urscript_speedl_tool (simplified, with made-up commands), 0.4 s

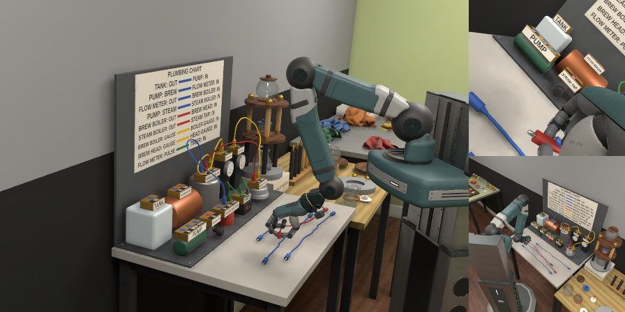R 185 730 1648, -15 99 5, -95 -16 28, 0, tips 17 36 105, 19 58 107, 6 45 63. Base. Camera 777, 2 27 96, 100 -6 0

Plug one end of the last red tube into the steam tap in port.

speedl(in_tool([0.090, 0.069, -0.031, -0.41, -0.45, -0.86]), a=5)
rq_move(255)
set_thumb([0.000, 0.000, 0.000])
set_index([0.000, 0.000, 0.000])
set_middle([0.000, 0.000, 0.000])
set_base([0.000, 0.000, 0.000])
